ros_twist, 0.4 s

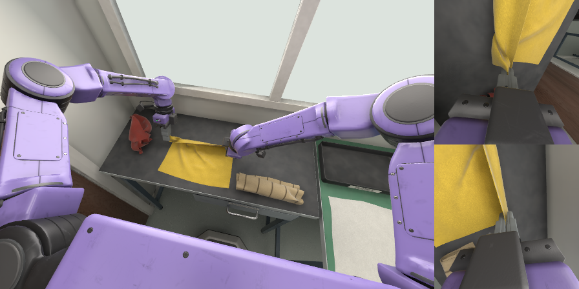R 496 46 856, 39 25 -88, 92 -1 40, 5. L 490 312 851, -36 1 -93, -93 1 36, 2. Base. Head 12 58. Camera 117 15 1478, 52 11 -85, 21 -98 0

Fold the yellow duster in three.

right_twist: {linear: {x: -0.057, y: 0.002, z: -0.018}, angular: {x: -0.05, y: -0.20, z: -0.03}}
right_gripper: {position: 0.000}
left_twist: {linear: {x: -0.047, y: 0.001, z: -0.015}, angular: {x: -0.01, y: 0.29, z: -0.01}}
left_gripper: {position: 0.000}
cmd_vel: {linear: {x: 0.000, y: 0.000}, angular: {z: 0.000}}
head: {pan: 0.00, tilt: 0.00}
